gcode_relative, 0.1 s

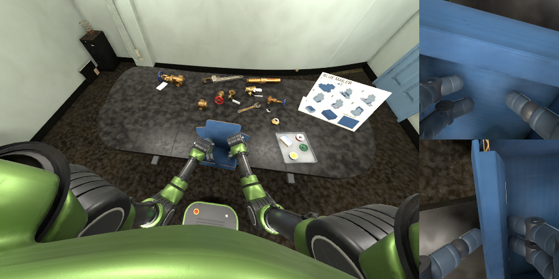R 473 -114 773, 2 16 -99, 7 98 16, 21, tips 0 -14 143, 12 24 146, -12 24 146. L 487 42 769, -3 -23 -97, 100 7 -5, 35, tips 0 25 142, 12 -34 145, -12 -22 143. Base. Camera 97 8 1645, 50 6 -86, 13 -99 0

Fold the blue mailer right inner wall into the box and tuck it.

T1 G91 G1 X-0.4 Y-1.6 Z0.1 A0.0 B0.0 C0.0 S5.6
T1 M100 (thumb) 0.0 1.4 -0.5
T1 M100 (index) 0.0 -1.3 -0.4
T1 M100 (middle) 0.0 -1.4 -0.4
T2 G91 G1 X0.0 Y0.0 Z0.0 A0.0 B0.0 C0.0 S25.0
T2 M100 (thumb) 0.0 10.1 3.6
T2 M100 (index) 0.0 -9.0 2.4
T2 M100 (middle) 0.0 -8.5 2.2
